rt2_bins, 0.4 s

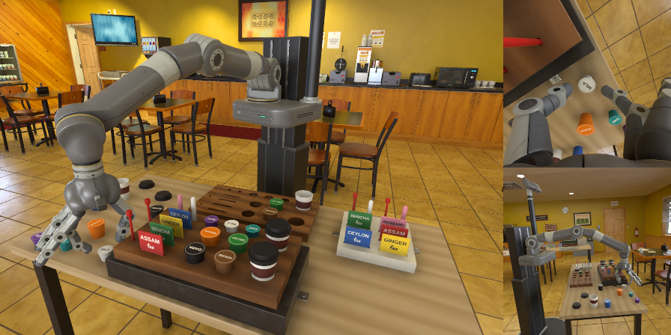R 798 120 55, 0 0 -100, 97 -24 0, 51, tips 0 -38 176, 30 125 157, 0 36 178, -30 124 157. Base. Camera 1004 790 478, -69 -62 -36, -67 74 1

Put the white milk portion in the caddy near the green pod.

0 128 128 112 128 127 128 190 128 134 128 128 128 128 128 122 128 128 128 128 128 128 128
